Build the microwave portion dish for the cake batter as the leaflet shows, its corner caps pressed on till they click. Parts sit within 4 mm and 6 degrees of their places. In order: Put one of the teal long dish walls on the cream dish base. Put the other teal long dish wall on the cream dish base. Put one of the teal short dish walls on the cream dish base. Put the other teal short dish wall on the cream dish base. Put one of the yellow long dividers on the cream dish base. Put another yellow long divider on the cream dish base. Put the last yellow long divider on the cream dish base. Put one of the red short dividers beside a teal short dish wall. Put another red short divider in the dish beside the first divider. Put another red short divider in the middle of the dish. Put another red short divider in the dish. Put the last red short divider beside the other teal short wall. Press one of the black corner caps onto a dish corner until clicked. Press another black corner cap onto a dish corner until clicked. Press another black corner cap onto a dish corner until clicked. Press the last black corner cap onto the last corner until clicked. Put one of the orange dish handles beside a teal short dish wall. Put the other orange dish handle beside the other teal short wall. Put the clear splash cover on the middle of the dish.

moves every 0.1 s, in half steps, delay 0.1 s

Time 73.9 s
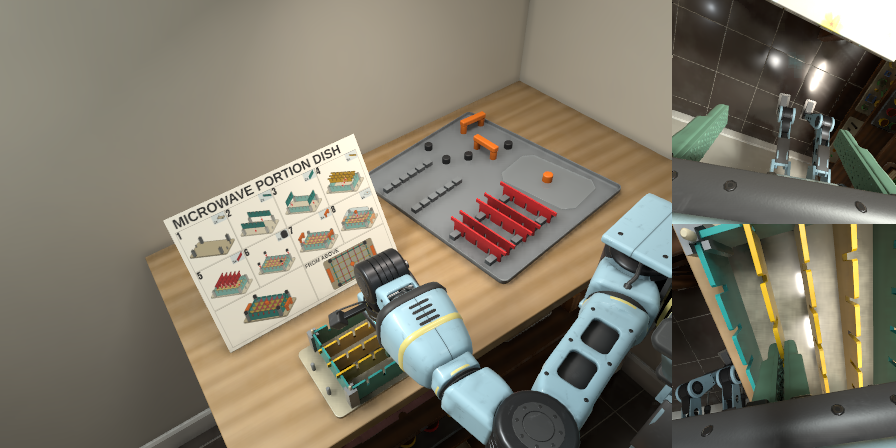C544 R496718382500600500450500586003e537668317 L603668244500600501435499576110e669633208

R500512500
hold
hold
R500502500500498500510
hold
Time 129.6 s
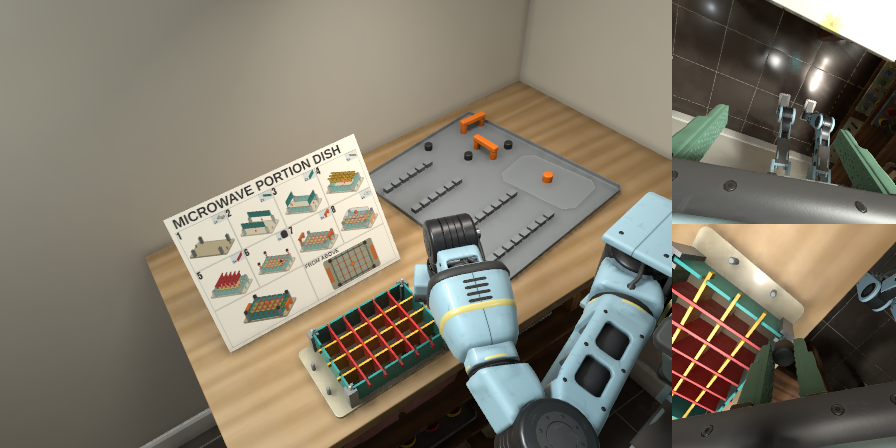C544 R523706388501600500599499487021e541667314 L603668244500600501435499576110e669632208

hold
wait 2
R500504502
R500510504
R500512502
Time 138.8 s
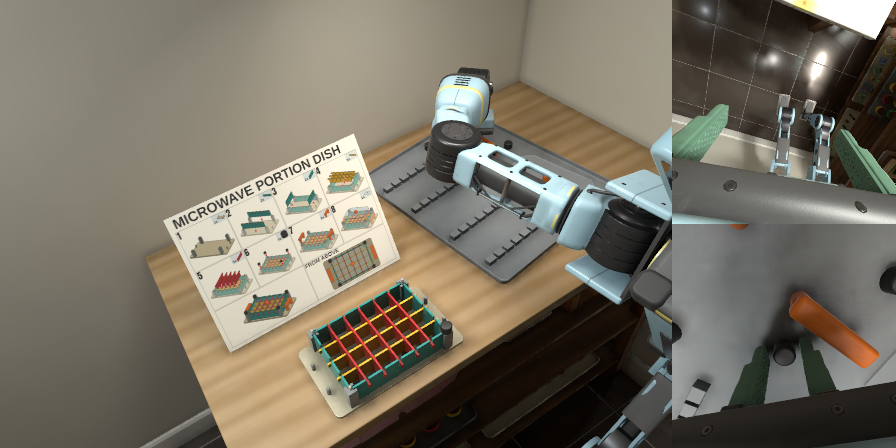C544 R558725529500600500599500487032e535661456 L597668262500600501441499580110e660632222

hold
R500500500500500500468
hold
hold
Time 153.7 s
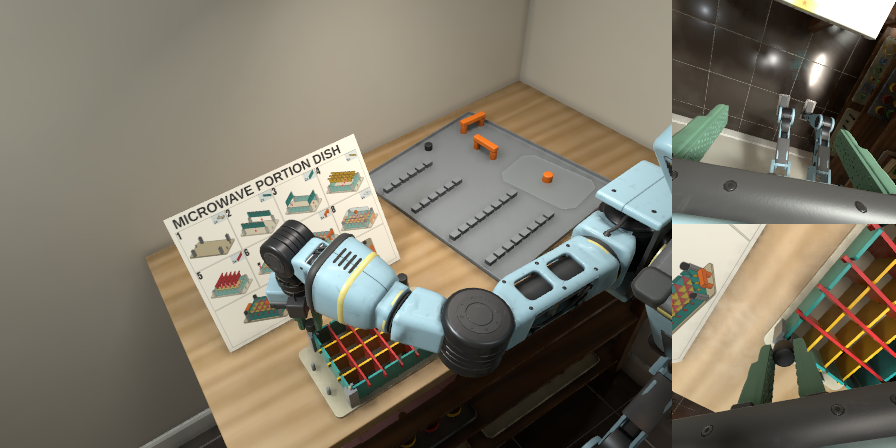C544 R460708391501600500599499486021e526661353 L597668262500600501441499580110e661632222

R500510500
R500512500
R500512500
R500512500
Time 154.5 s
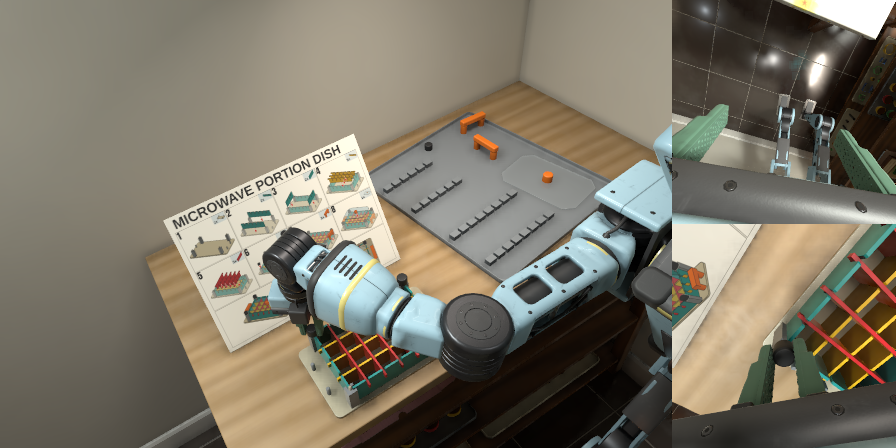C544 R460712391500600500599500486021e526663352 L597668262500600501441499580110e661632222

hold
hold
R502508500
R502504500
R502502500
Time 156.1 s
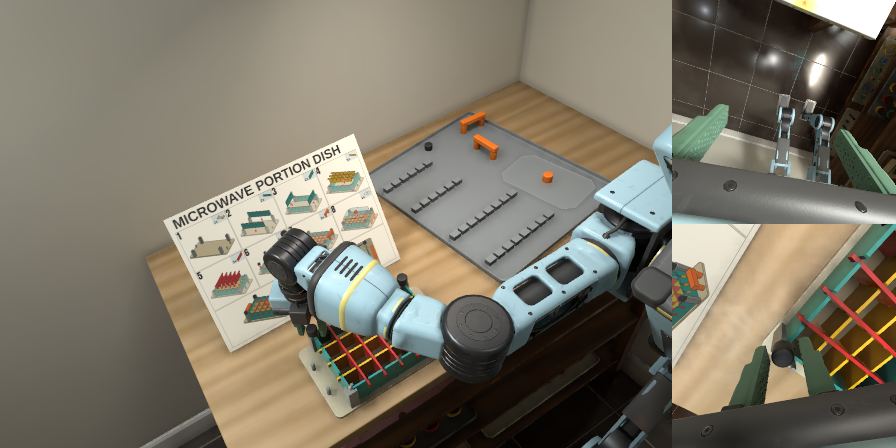C544 R460711391500600500599500487032e526663352 L597668262500600501441499580110e661632222

R546462544500496500494e505476494
R568474569500492500500e505482494
R587490585500486500500e504494496
R594500592500478500500e498494504
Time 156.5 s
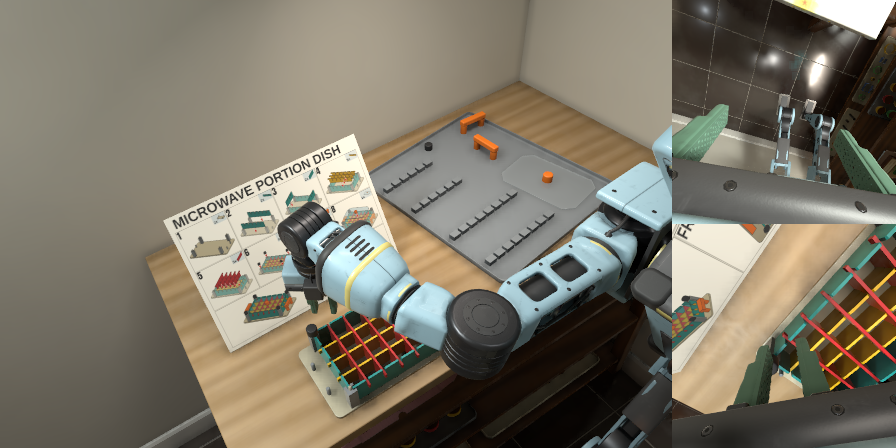C544 R470704400500600500599500490026e527659351 L597668262500600501441499580110e661632222

R594502592502470498500e491492515
R594502594502468498500
R594500594502466498500
R590500597500466500500
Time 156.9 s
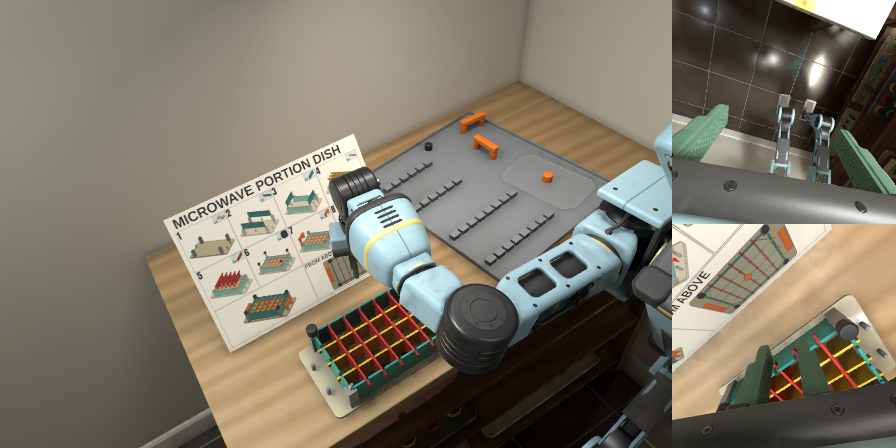C544 R490704420500600500600500510026e526658353 L597668262500600501441499580110e661632222

R589502601500466500500e469480561
R581502606502466498500e466478577
R573500610502466498500e466482593
R564500615502468498500e469482607
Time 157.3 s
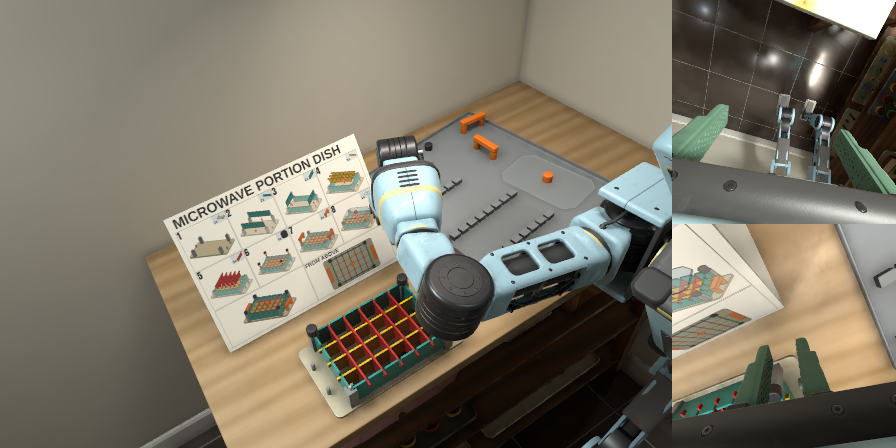C544 R511704445500600500593500538026e518653372 L597668262499600501441499580110e661631222

R558502618502468500500e476482614
R550500622502466500500e484480626
R545498625502466500500e492488625
R535500628502466498500e503494628
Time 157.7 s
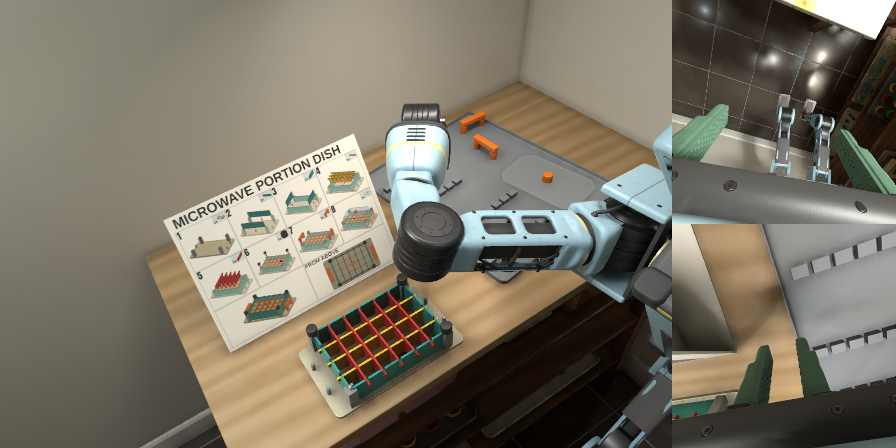C544 R522704468500600500582500557026e514650391 L597668262499600501441499580110e661632222

R527500630500466500500
R523500631500466500500
R519502631502466500500
R513500631502468500500
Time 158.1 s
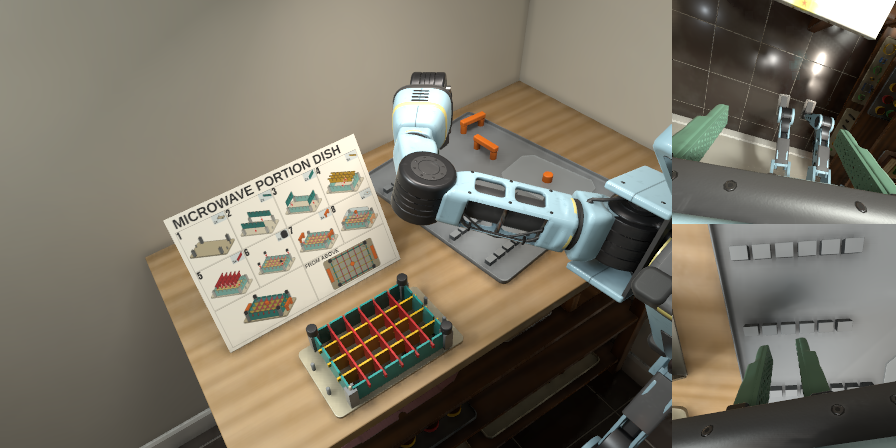C544 R528704496501600499565500576026e517649420 L597668262500600501441499580110e661632222

R511500630502468502500
R510504618502474502500
R509508606502480502500
R508516592502484502500
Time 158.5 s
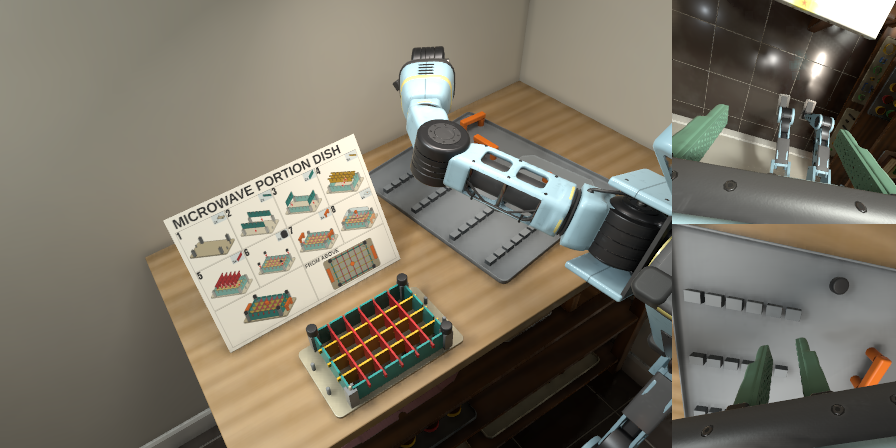C544 R532704523501600500546500589026e529653446 L597668262500600501441499580110e661632222

R504528574502490500500
R501536564502494500500
R500538544
R500538520500500502500
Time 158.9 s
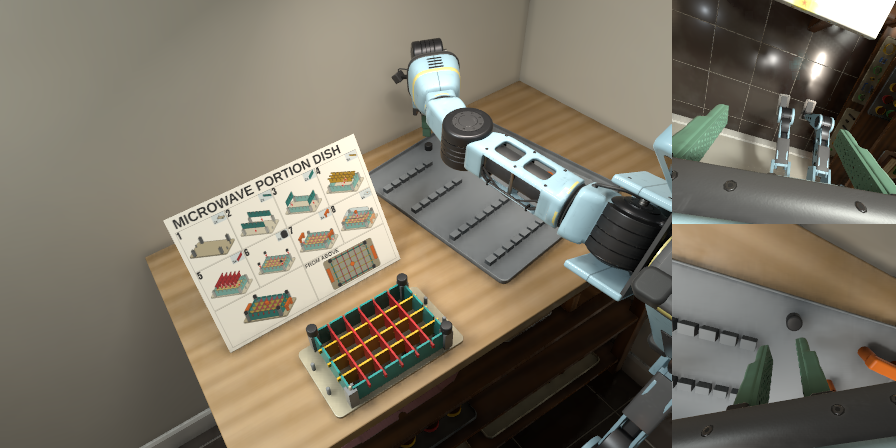C544 R533709541501600500538499592026e545662465 L597668262500600501441499580110e661632222

R495522506
R496508500
hold
hold
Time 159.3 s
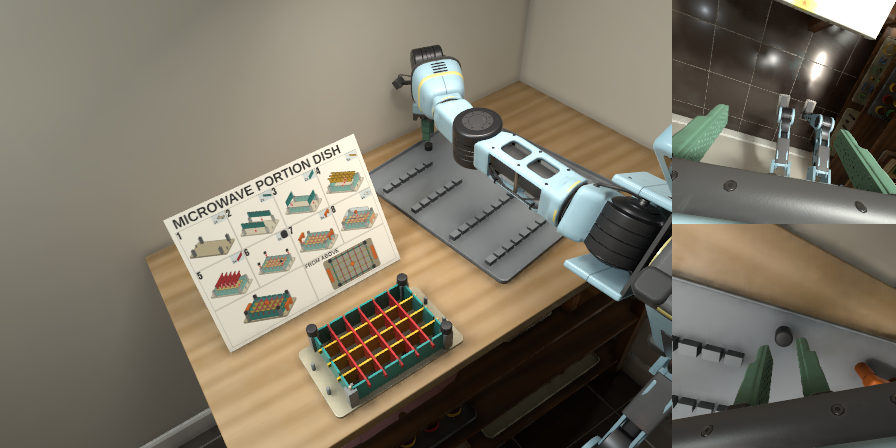C544 R534715543501600500538500592026e549664468 L597668262500600501440499580110e661632222

hold
R500510500500500502500
R500522500
R500532500
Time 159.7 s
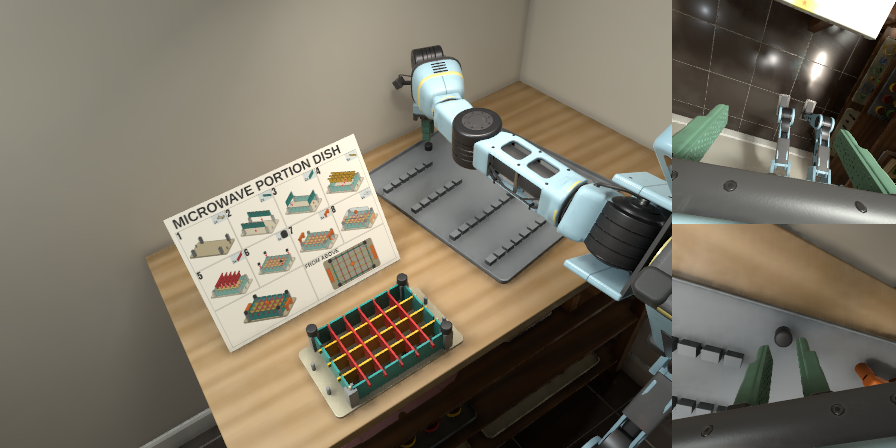C544 R534716543500600500538500592026e549664467 L597668262500600501441499580110e661632222

R500536500
R500532500
R502522500
R502512500
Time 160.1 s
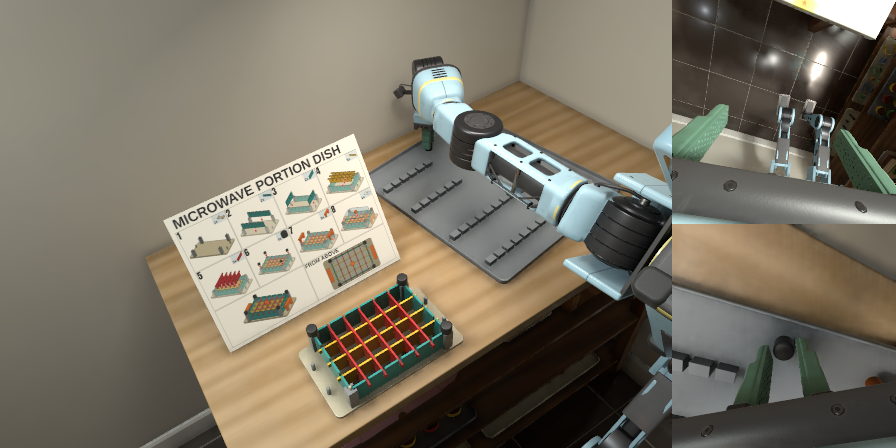C544 R533723543500600500538500592026e548665467 L597668262500600501441499580110e661632222

hold
hold
R500500500500500500474
hold
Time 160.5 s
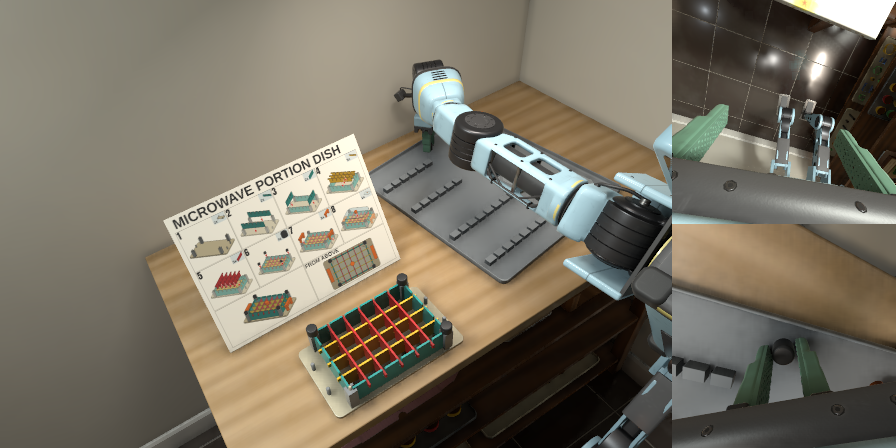C544 R534724543500600500538500592026e548665467 L597668262500600501441499580110e661632222

hold
hold
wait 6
Re502508502
hold
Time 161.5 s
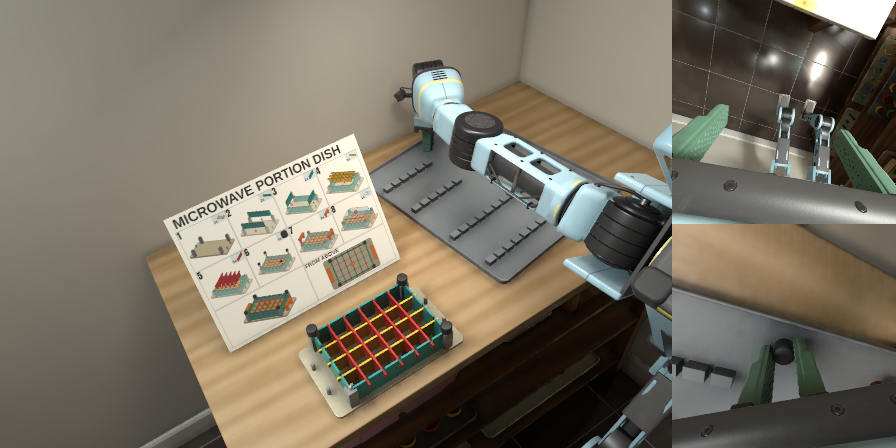C544 R534724543500600500538500592021e548665467 L597668262500600501441499580110e661632222

R500496500e500510500 Le500498500
R498484500
R500464498
R497438484
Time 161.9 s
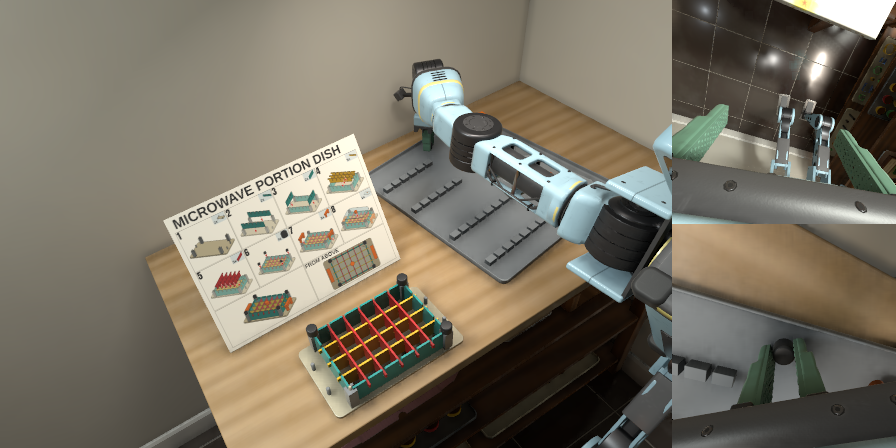C544 R534723543500600500538500592021e548666467 L597668262500600501441499580110e661632222

R491420469
R485432445
R482454425e424478426
R477470412
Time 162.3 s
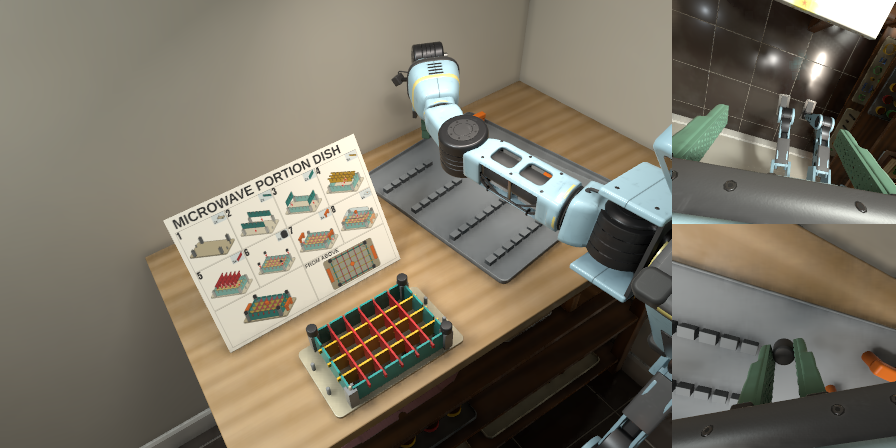C544 R532709536499600501538500592021e539664460 L597668262500600501441499580110e661631222

R475478392
R473486376
R469492366
R469498366
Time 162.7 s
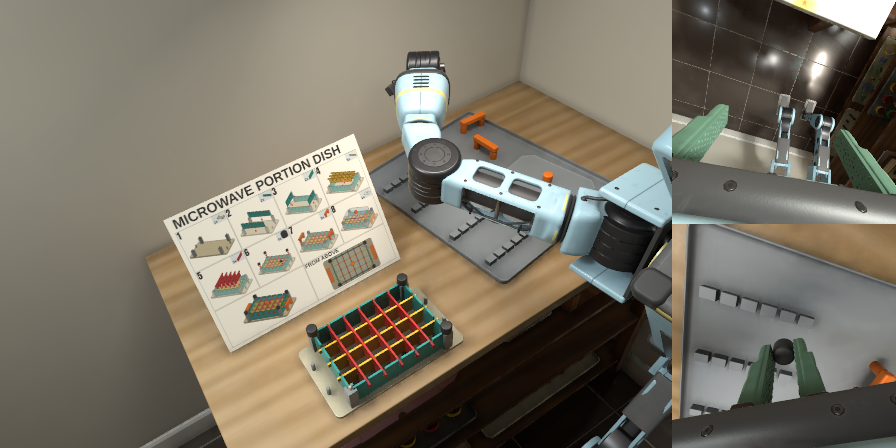C544 R527704514499600501538499592021e522661438 L597668262500600501441499580110e661632222

R469500368
R471500368
R469500368e483518373
R467500366e493522372
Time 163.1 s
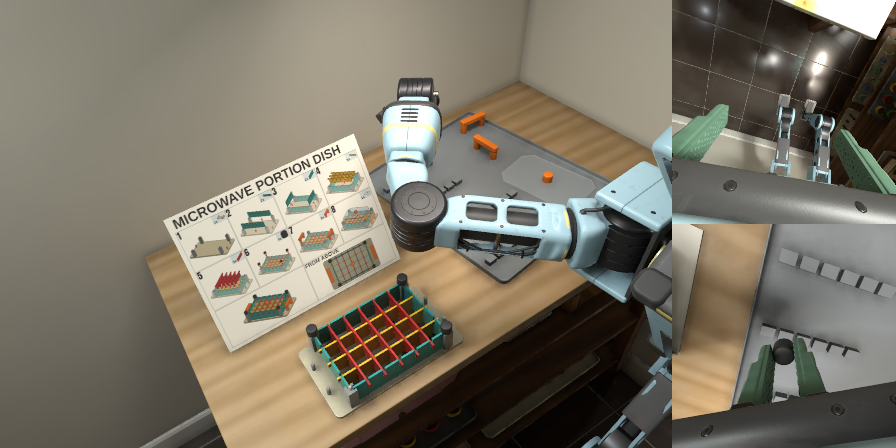C544 R520704486500600501538499592021e513662410 L597668262500600501441499580110e661632222

R465498368
R463498369498500500500
R461498369
R461500371
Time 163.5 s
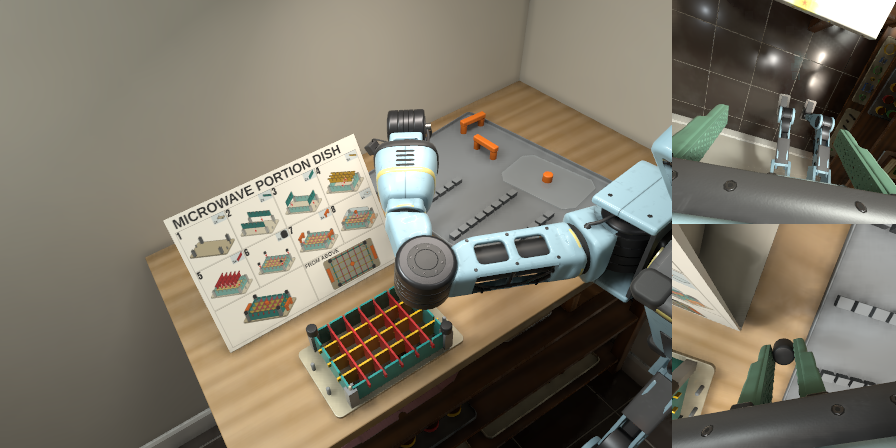C544 R512704457500600501538500593021e513667382 L597668262500600501441499580110e661632222

R459500369
R459500373
R455498373
R455498373
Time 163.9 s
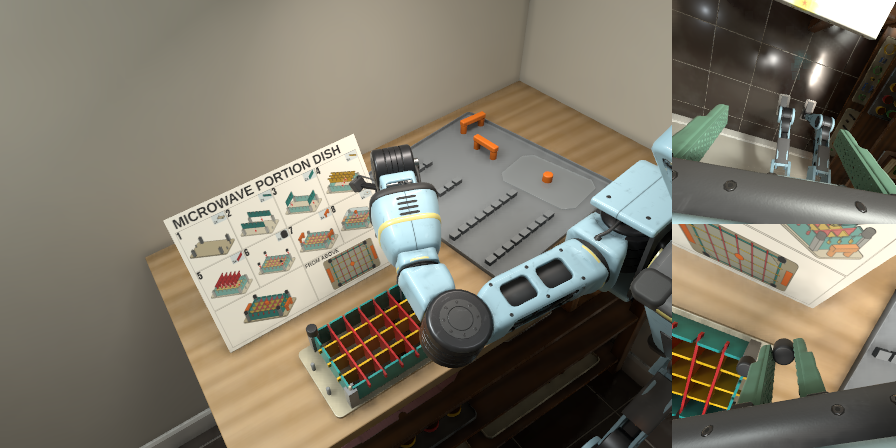C544 R504704429500600501538499592021e522670358 L597668262500600501441499580110e661632222

R453500375e558498425
R453500375
R453498375
R453500375
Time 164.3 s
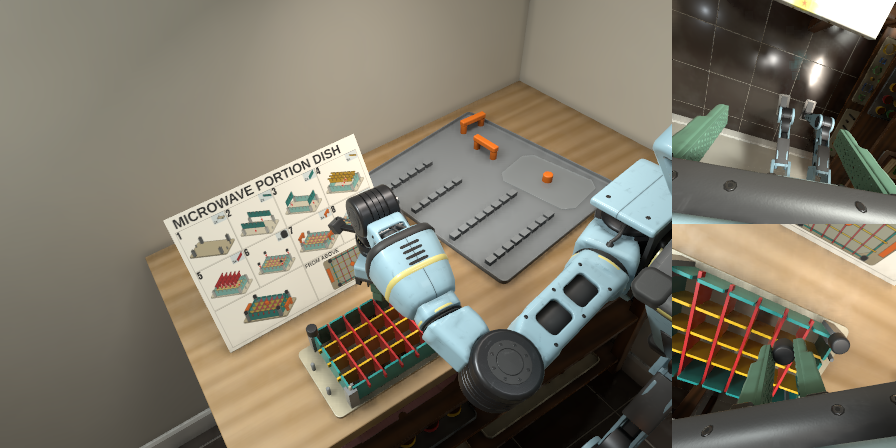C544 R494704402500600500538499592021e535670341 L597668262500600501441499580110e661631222

R451500374e538522469
R454500379e519546488
R459500391e512548497
R466504411e502528502
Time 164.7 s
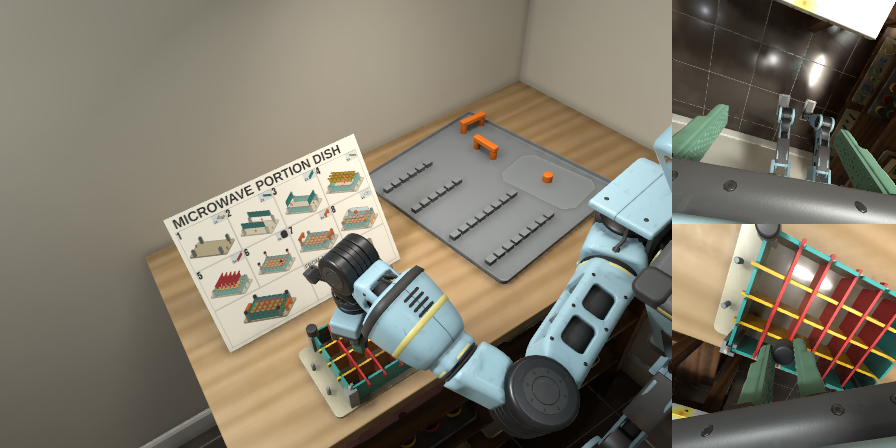C544 R483704375500600501538499592021e543676334 L597668262500600501441499580110e661631222

R479510442498500500500e502516502
R490514471e498516504
hold
hold
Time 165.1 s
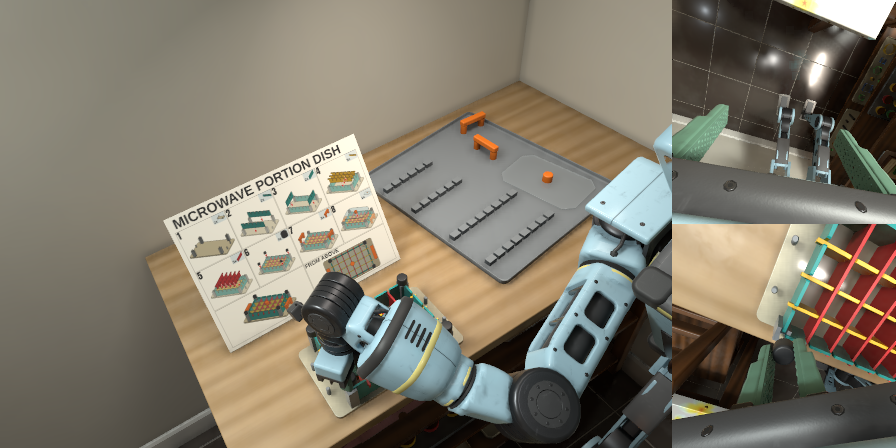C544 R478705361501600500538499592021e544681334 L597668262500600501441499580110e661631222

R498500502
hold
hold
R500504502
R498508502
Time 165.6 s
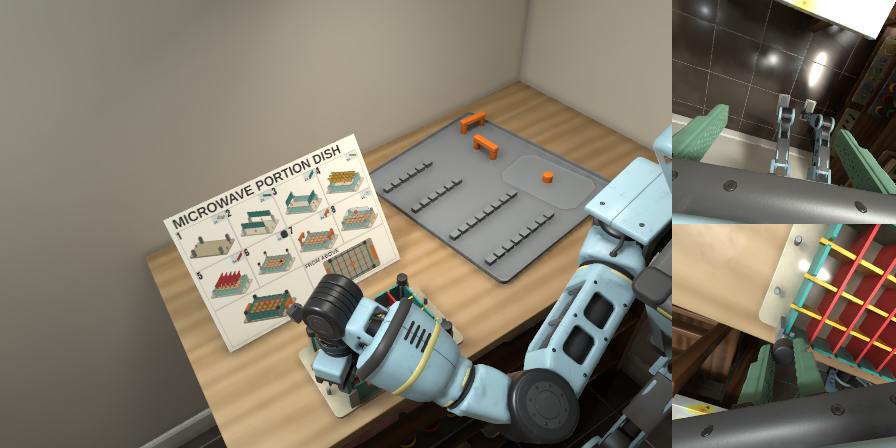C544 R478706361500600500538500592021e543681335 L597668262500600501441499580110e661631222

R498514502
R500516500
R500514500
R500512500
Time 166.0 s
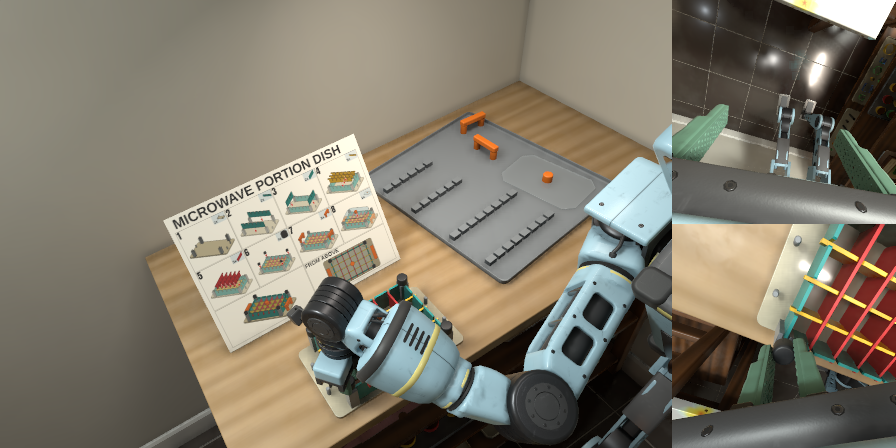C544 R478709361500600500538500592021e544683335 L597668262500600501441499580110e661631222

R500512500
R500512500
R500512500
R500512500
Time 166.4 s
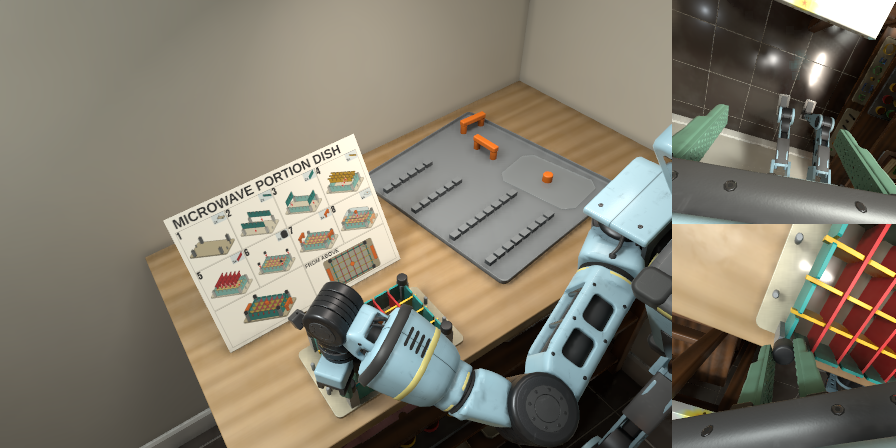C544 R478711361500600500538500592021e544684335 L597668262500600501441499580110e661631222

R500514500
R500516500
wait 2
R500508500
R500504500
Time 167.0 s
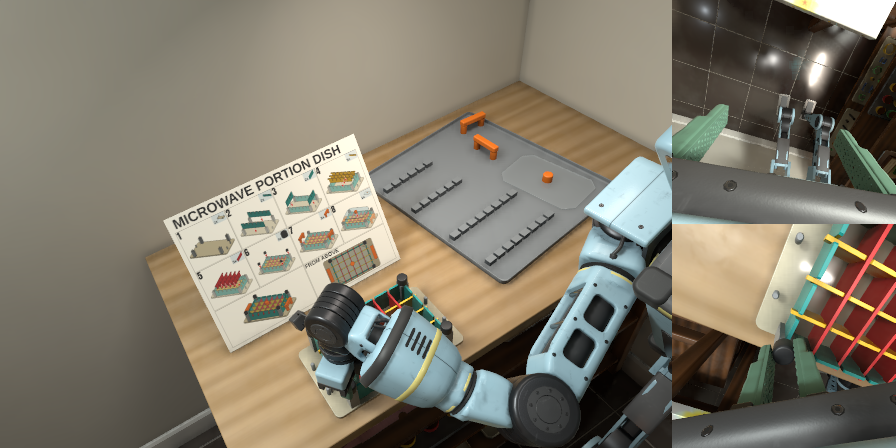C544 R478712361500600500538500592021e544685335 L597668262499600501441499580110e661631222

R500502500
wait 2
R500502500500500500510
R500502500500500500505
hold
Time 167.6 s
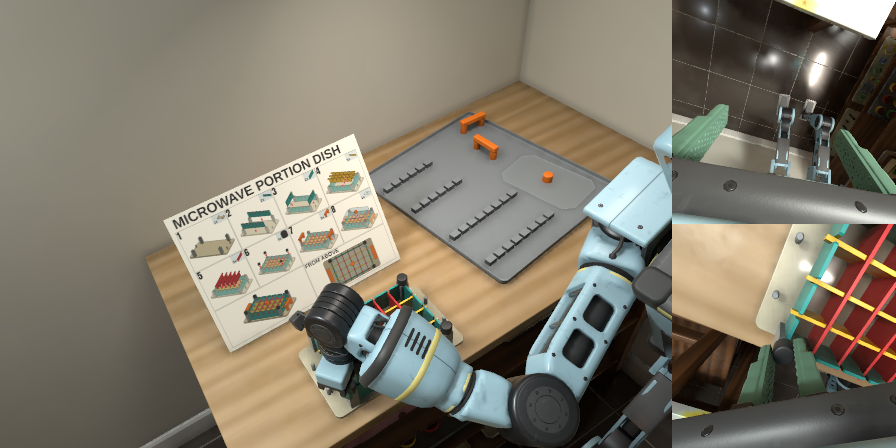C544 R478712361500600500538500592024e544685335 L597668262500600501441499580110e661631222

hold
hold
hold
R500486500
R502470506
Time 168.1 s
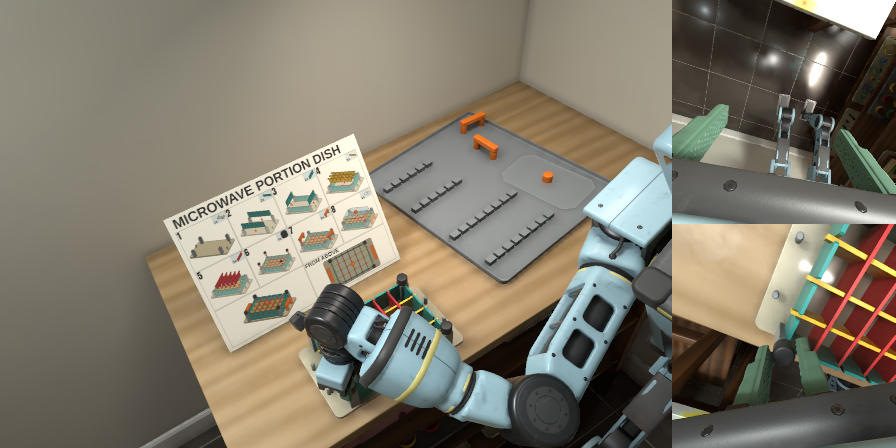C544 R478712361500600500538500592026e544685335 L597668262500600501441499580110e661631222

R517460531e494480501
R533464561500504500540e496478498
R548478590500514500540e496476498
R557492610500522500540e494466499
